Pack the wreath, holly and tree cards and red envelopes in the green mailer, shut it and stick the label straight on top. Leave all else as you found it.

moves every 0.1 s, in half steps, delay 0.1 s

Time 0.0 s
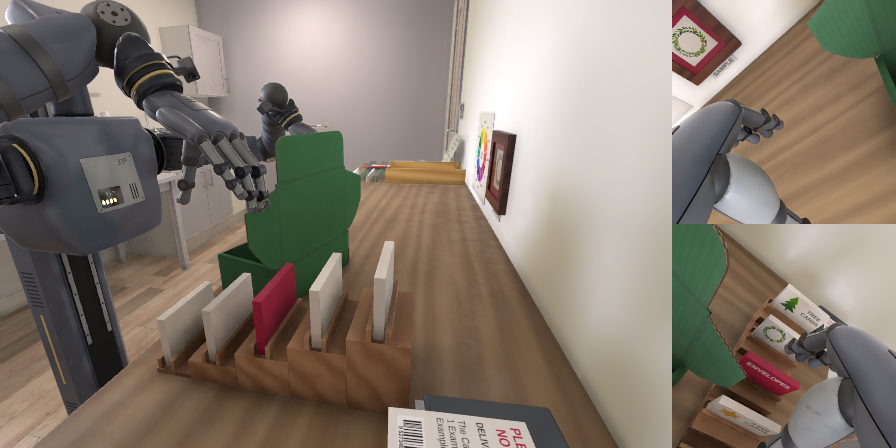C519 R463525358500600500596500472096t515488623i521606624m504606625r487607622l472604602e391510309 L488537471500600500404500527096t515512623i521394624m504394625r487393622l472396602e445527547

hold
R500496500 L500496500
R500488500e500488500 L500486500e500488500
R500474500e500474500 L500474500e500472500
R498462500e500464500 L498462500e500464500
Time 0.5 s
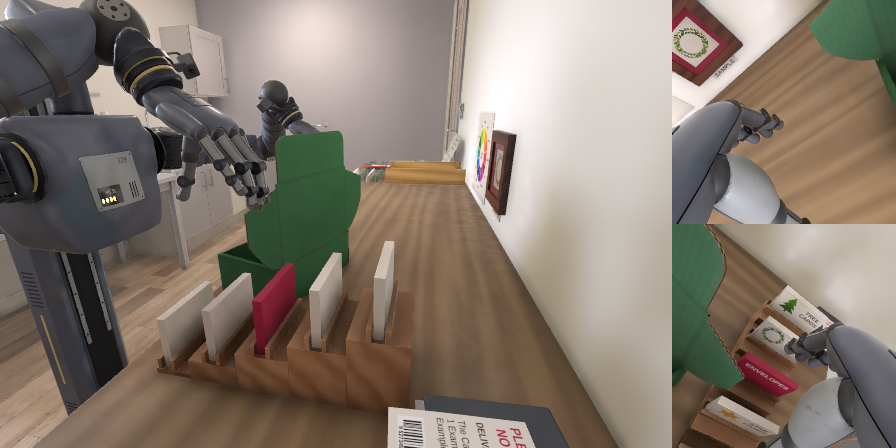C519 R464522358500600500596500472096t515488623i521606624m504606625r487607622l472604602e391507309 L488534471500600500404500527096t515512623i521394624m504394625r487393622l472396602e445524547

R498452500e502458502 L498452500e503460497
R500452500e502456502 L500452500e503458497
R500458500e500458500 L500458500e500458500
R500458500e500458500 L500460500e500458500
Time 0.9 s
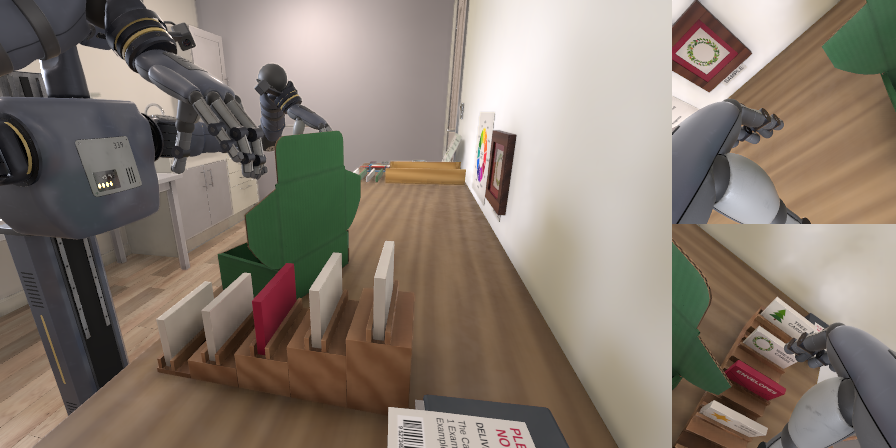C519 R463512358500600500596500472096t515488623i521606624m504606625r487607622l472604602e392498309 L488524471500600500404500527096t515512623i521394624m504394625r487393622l472396602e445515546

R500460500e500460500 L500460500e500460500
R500460500e500462500 L500460500e500462500
R500464500e500464500 L500462500e500462500
R500464500e500464500 L500464500e500464500
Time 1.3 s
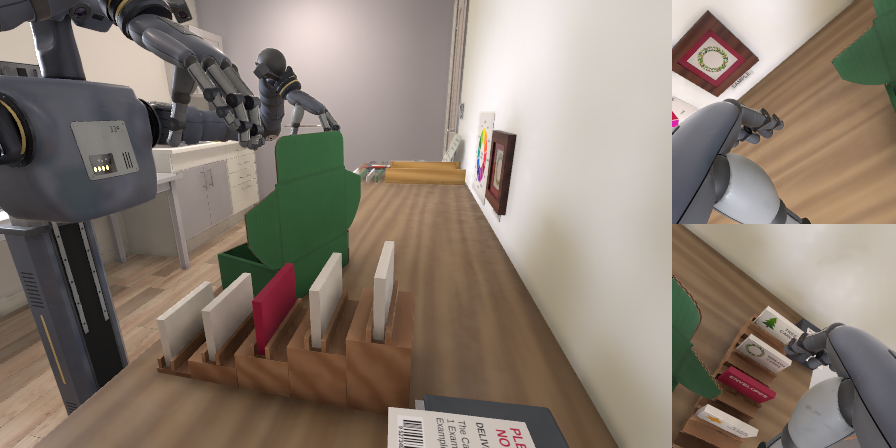C519 R464504358500600500596500472096t515488623i521606624m504606625r487607622l472604602e392490310 L488516471500600500404500527096t515512623i521394624m504394625r487393622l472396602e445507546

R500466500e500464498 L500466500e500466500
R500460500e500460498 L500460500e500460500
R498456500e500456498 L498458498e500454500
R498454500e500454500 L498454500e500454500
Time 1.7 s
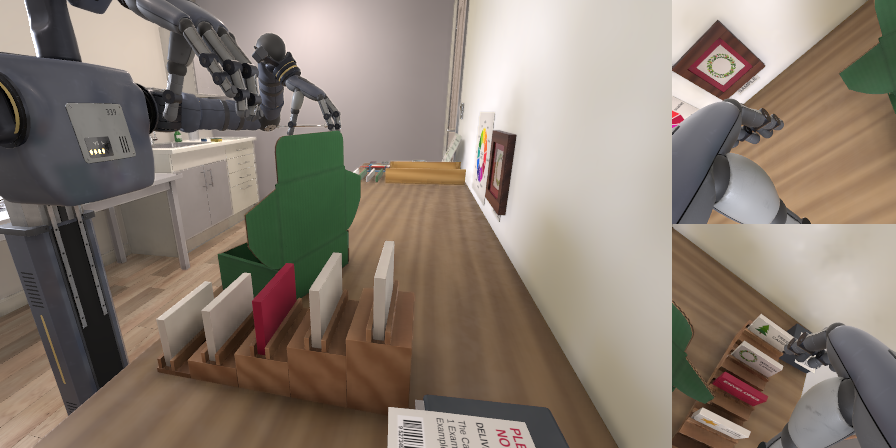C519 R464495358500600500596500472096t515488623i521606624m504606625r487607622l472604602e392481309 L488507471500600500404500527096t515512623i521394624m504394625r487393622l472396602e445498546

R500454498e500456500 L500454500e500456500
R500458500e498456500 L500458500e498456500
R500468500e498464498 L500468500e497462503
R500480500e498474498 L500480500e495472505
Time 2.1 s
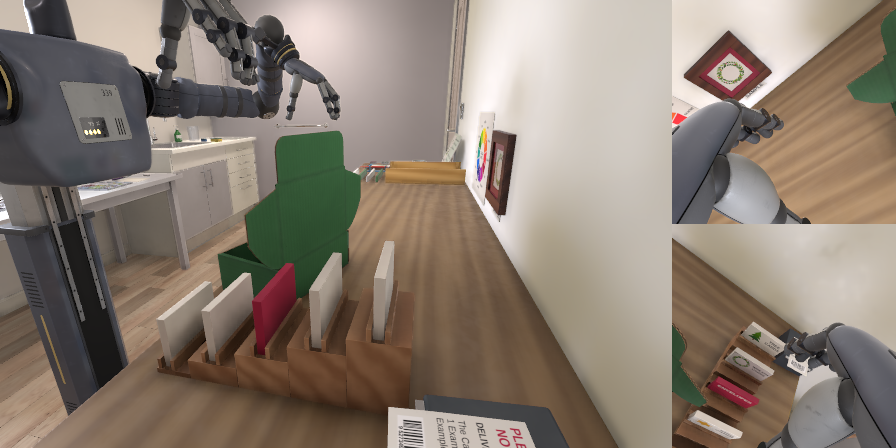C519 R463486358500600500596500472096t515488623i521606624m504606625r487607622l472604602e392472309 L488499471500600500404500527096t515512623i521394624m504394625r487393622l472396602e445489547

hold
L500498500
hold
hold
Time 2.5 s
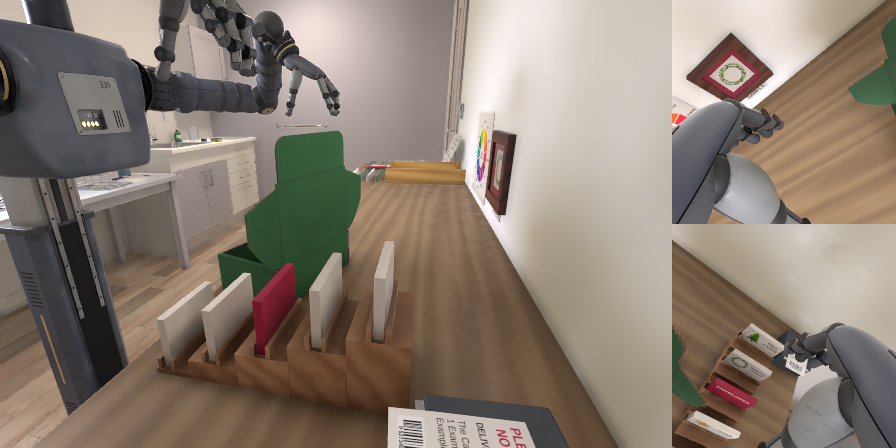C519 R464486358500600500596500472096t515488623i521606624m504606625r487607622l472604602e391471309 L488498471500600500404500527096t515512623i521394624m504394625r487393622l472396602e445487547

hold
B500500498
B500500487
B500500470
R499500496 L499500496 B500500454
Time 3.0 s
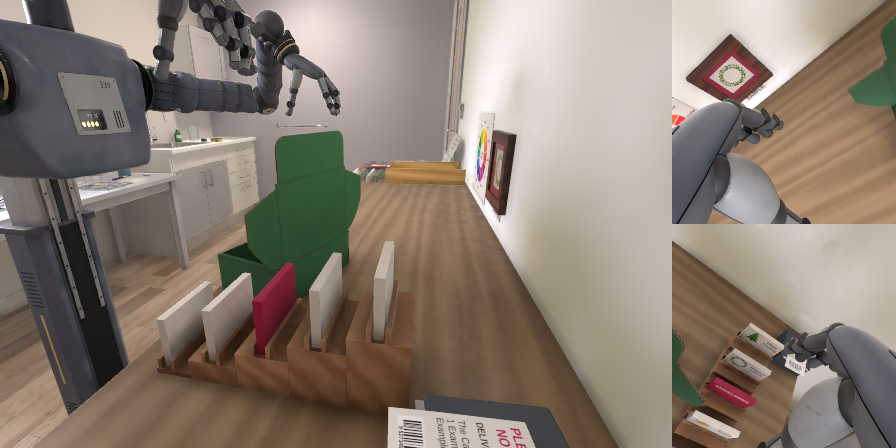C519 R462485356500600500595500470096t515488623i521606624m504606625r487607622l472604602e386470308 L488498469500600500404500530096t515512623i521394624m504394625r487393622l472396602e449487543

R496500493 B500500450
L498498494 B500500458
B500500477
L500500506
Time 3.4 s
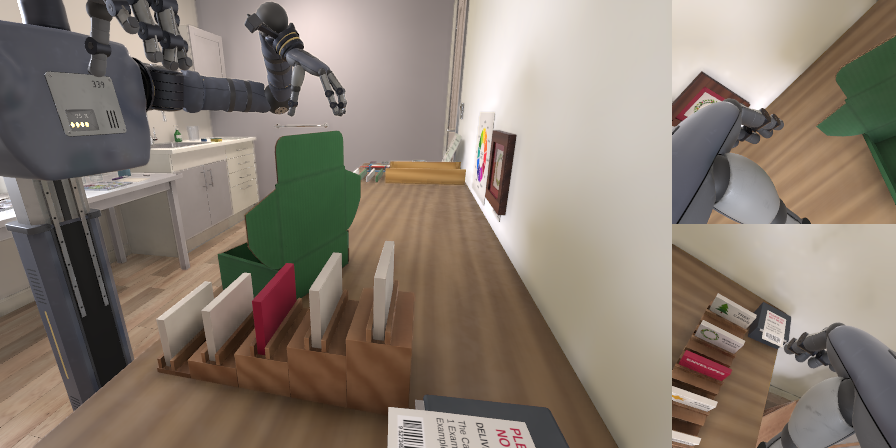C519 R449486341500600500591500458096t515488623i521606624m504606625r487607622l472604602e369471305 L491497449500600500409500542096t515512623i521394624m504394625r487393622l472396602e461487531

R506498509 L502500510
hold
hold
hold
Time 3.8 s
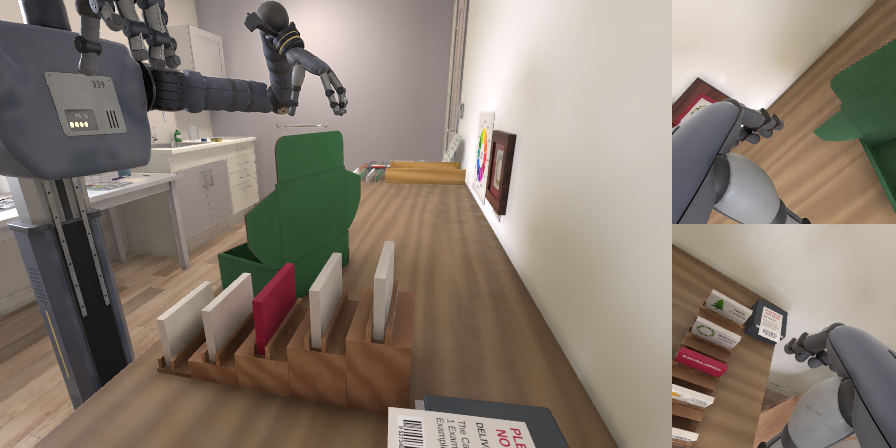C519 R450485342500600500591500458096t515488623i521606624m504606625r487607622l472604602e370471305 L491498450500600500409500542096t515512623i521394624m504394625r487393622l472396602e460487531

hold
hold
hold
hold
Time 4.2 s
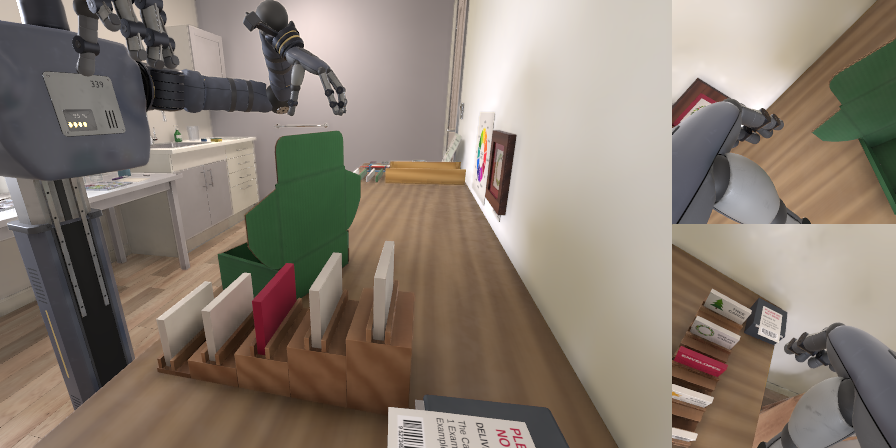C519 R449485342500600500591500458096t515488623i521606624m504606625r487607622l472604602e370471305 L491497450500600500409500542096t515512623i521394624m504394625r487393622l472396602e460487531

hold
R499502498
R501506502500498500500
R504516505498496501500e504516499
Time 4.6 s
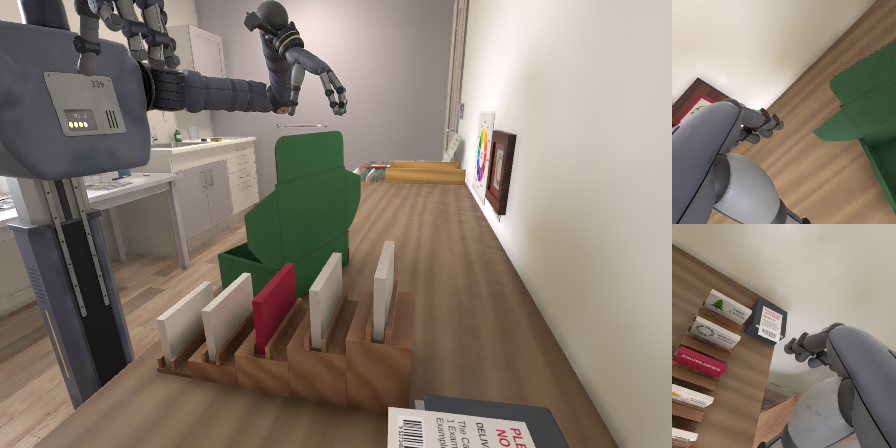C519 R449486342500600500591500458096t515488623i521606624m504606625r487607622l472604602e370471305 L491497450500600500409500542096t515512623i521394624m504394625r487393622l472396602e460487531

R507528508498494501500e511524502
R509538512496494500500e513534501
R510546513496492500500e516546502
R509556518496490500500e516558502 Le500502500
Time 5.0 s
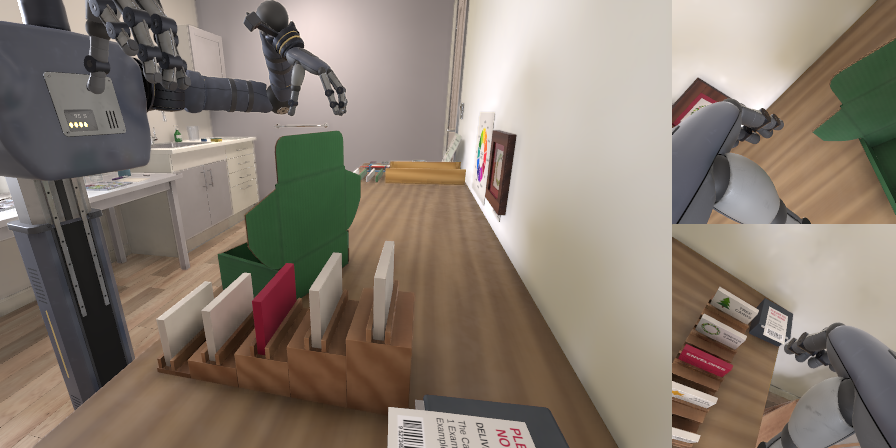C519 R451492344500600498592499462096t515488623i521606624m504606625r487607622l472604602e373478305 L491498450500600500409500542096t515512623i521394624m504394625r487393622l472396602e460487531

R508562521497488499500e513566506
R506566521497488499500e509574507
R502568523499488496500e504578511
R499570524499490496500e499582513
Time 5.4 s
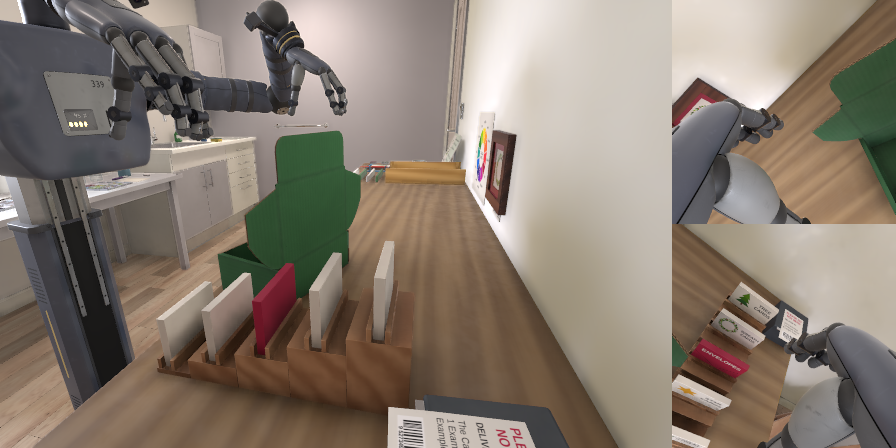C519 R453506348501600496595498470096t515488623i521606624m504606625r487607622l472604602e375494307 L491498450500600500409500542096t515512623i521394624m504394625r487393622l472396602e460488531

R494568524500492496500e494584517
R490566525500492496500e489586521
R489562521500494496500e483582522
R486558518500496496500e477578524
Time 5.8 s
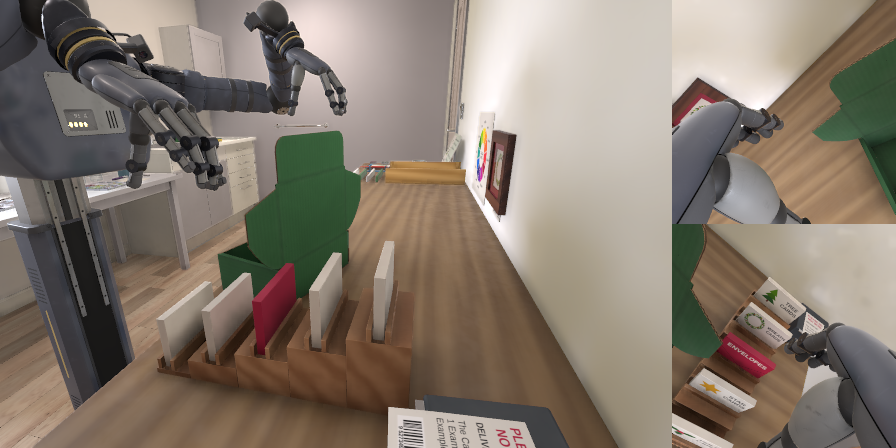C519 R451520353505600496597495476096t515488623i521606624m504606625r487607622l472604602e373511311 L491497450500600500409500542096t515512623i521394624m504394625r487393622l472396602e460487531

R482552515502500495500e473574525
R481544512502500495500e471566526
R482538509500500496500e471556524
R483532507500502496500e472546522
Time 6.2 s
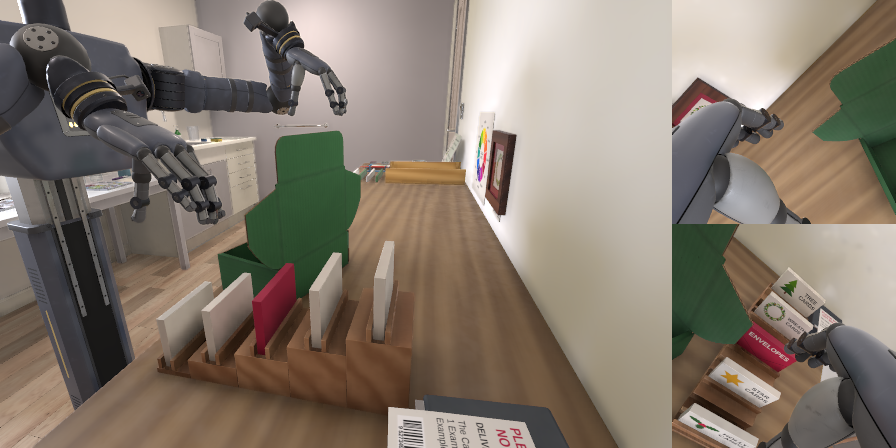C519 R448531356508600497597491477096t515488623i521606624m504606625r487607622l472604602e367526316 L491497450500600500409500542096t515512623i521394624m504394625r487393622l472396602e460488531

R484526504e475536518
R486520503500502500500e482528515
R492514501500502500500e489518511
hold
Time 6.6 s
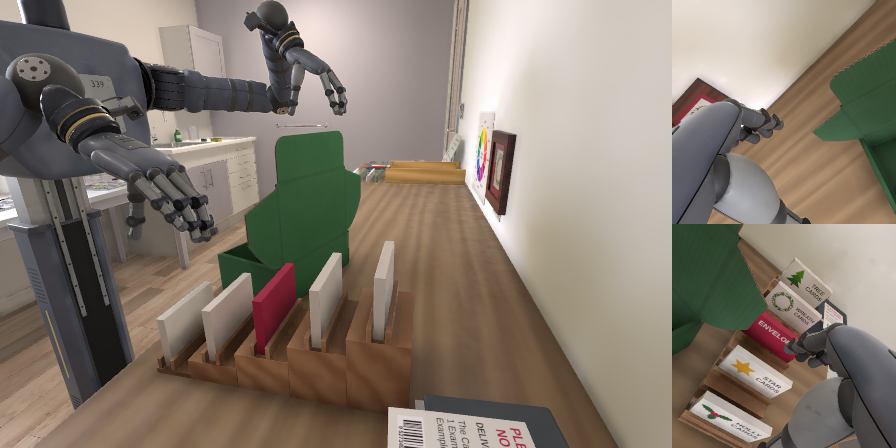C519 R445536357510599497596490475096t515488623i521606624m504606625r487607622l472604602e363532320 L491497450500600500409500542096t515512623i521394624m504394625r487393622l472396602e460488531

hold
hold
R498500501
hold
R500504500t500507501i500493501m500492500r500493500l500495503 L506496493t500493501i500507501m500508500r500508500l500505503
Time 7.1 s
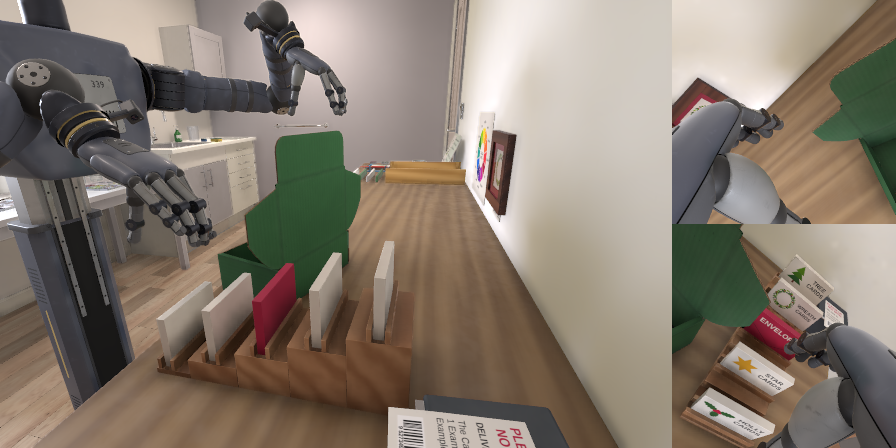C519 R445537357510599497596490475096t515488623i521606624m504606625r487607622l472604602e362532320 L491497450500600500409500542096t515512623i521394624m504394625r487393622l472396602e460488531

R502510499t500512501i500488501m500488500r500488500l500491505 L521490481499500498500t500489501i500512501m500512500r500512500l500509505
R501516497t500512501i500487501m500488500r500488500l501491504 L535488469495504493500t500487501i500513501m500512500r500512500l500509504
R503520497t500512500i500489500m500488500r500488500l501490504 L543490462489510483500t500488500i500511500m500512500r500512500l501510504
R504520499t500512500i500489500m500488500r500488500l500492503 L539496463484514476500t500488500i500511500m500512500r500512500l501508503
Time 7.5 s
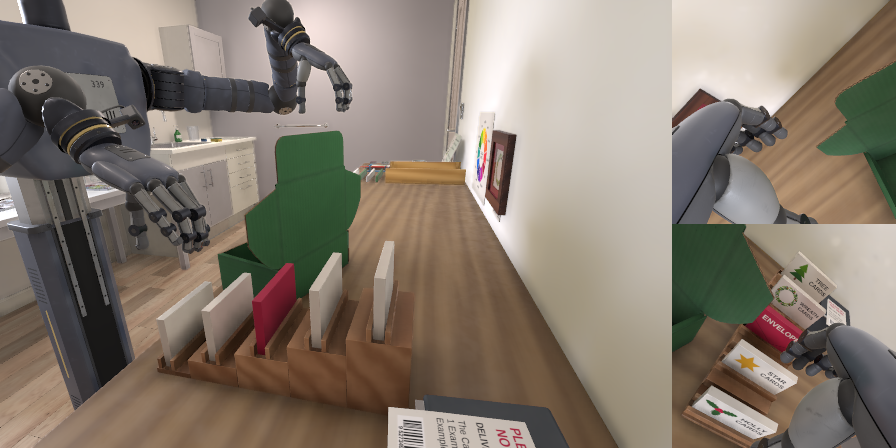C519 R445540356510599497596490475073t515502625i521590626m504591625r488592622l473593608e361533320 L497495444506600496411507545073t515497625i521410626m504409625r488408622l472407608e463488527

R503520501t500512500i500490500m500488500r500488500l500486502 L527502477481516473500t500488500i500510500m500512500r500512500l500513502
R501520502t500512500i500489500m500488500r500488500l500487500 L518508486480516469500t500488500i500511500m500512500r500512500l500513500
R503518501t500511500i500488500m500488500r500488500l500490499 L513512490480518469500t500489500i500512500m500512500r500512500l500510499
R504518499t500509500i500489500m500489500r500489500l500491500 L511514489480518471500t500491500i500512500m500512500r500512500l500510499
